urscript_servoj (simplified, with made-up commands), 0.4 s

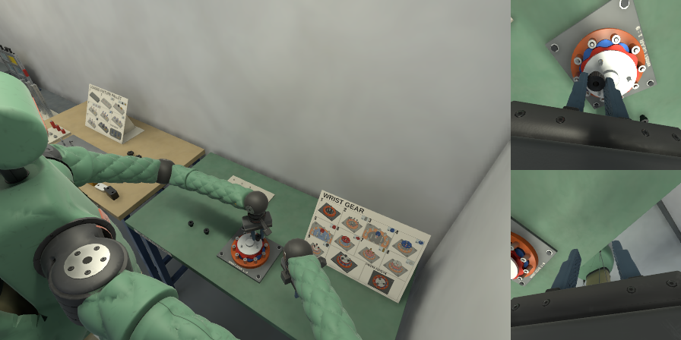R joints 83 76 -112 128 -110 69 -104, 529 -399 183, 0 0 -100, -33 -94 0, 48. L joints 48 15 -74 104 -130 101 139, 607 -139 138, 1 1 -100, -87 49 0, 25. Torso joints 924. Base. Camera 122 -678 1159, 50 55 -67, 73 -69 -3
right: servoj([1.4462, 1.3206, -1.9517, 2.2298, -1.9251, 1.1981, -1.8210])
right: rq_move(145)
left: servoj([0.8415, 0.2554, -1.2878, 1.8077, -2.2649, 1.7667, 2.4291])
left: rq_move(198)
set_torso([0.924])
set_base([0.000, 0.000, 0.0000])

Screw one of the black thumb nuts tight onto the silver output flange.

right: servoj([1.4465, 1.3196, -1.9515, 2.2296, -1.9247, 1.1989, -1.8206])
left: servoj([0.8062, 0.2405, -1.2879, 1.7967, -2.2996, 1.7640, 2.5819])
left: rq_move(255)
set_base([0.000, 0.000, 0.0004])
